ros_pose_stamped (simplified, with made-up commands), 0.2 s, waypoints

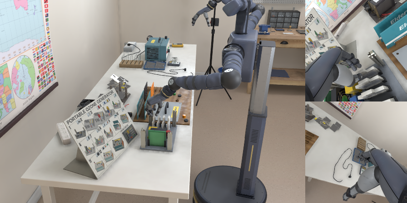R 362 -410 441, 0 0 -100, 100 0 0, 96, tips 15 -12 123, 21 106 124, 4 106 125, -13 107 122, -28 104 102. L 440 477 114, 4 2 -100, -98 -19 -4, 12, tips 15 -33 125, 24 -61 126, 6 -61 125, -10 -42 60, -22 -41 55. Base. Camera -45 1950 909, 29 -86 -42, -95 -32 0
right_pose: {position: {x: 0.3615, y: -0.4103, z: 0.4413}, orientation: {x: -0.707, y: -0.707, z: 0.000, w: 0.000}}
right_gripper: {position: 0.0960}
right_thumb: {thumb_x: 0.0149, thumb_y: -0.0120, thumb_z: 0.1231}
right_index: {index_x: 0.0211, index_y: 0.1056, index_z: 0.1242}
right_middle: {middle_x: 0.0039, middle_y: 0.1063, middle_z: 0.1253}
right_ring: {ring_x: -0.0126, ring_y: 0.1067, ring_z: 0.1216}
right_little: {little_x: -0.0282, little_y: 0.1044, little_z: 0.1022}
left_pose: {position: {x: 0.4402, y: 0.4772, z: 0.1137}, orientation: {x: -0.773, y: 0.634, z: -0.010, w: 0.019}}
left_gripper: {position: 0.0124}
left_thumb: {thumb_x: 0.0149, thumb_y: -0.0334, thumb_z: 0.1246}
left_index: {index_x: 0.0242, index_y: -0.0609, index_z: 0.1255}
left_middle: {middle_x: 0.0062, middle_y: -0.0606, middle_z: 0.1253}
left_ring: {ring_x: -0.0099, ring_y: -0.0422, ring_z: 0.0603}
left_little: {little_x: -0.0221, little_y: -0.0409, little_z: 0.0549}
base: {forward: 0.0000, left: 0.0000, turn_left: 0.000}

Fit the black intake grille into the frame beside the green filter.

right_pose: {position: {x: 0.3615, y: -0.4107, z: 0.4412}, orientation: {x: -0.707, y: -0.707, z: 0.000, w: 0.000}}
left_pose: {position: {x: 0.4532, y: 0.4510, z: 0.1396}, orientation: {x: -0.773, y: 0.635, z: -0.009, w: 0.019}}
left_thumb: {thumb_x: 0.0150, thumb_y: -0.0340, thumb_z: 0.1247}
left_index: {index_x: 0.0242, index_y: -0.0610, index_z: 0.1255}
left_middle: {middle_x: 0.0062, middle_y: -0.0599, middle_z: 0.1253}
left_ring: {ring_x: -0.0099, ring_y: -0.0408, ring_z: 0.0636}
left_little: {little_x: -0.0211, little_y: -0.0389, little_z: 0.0573}
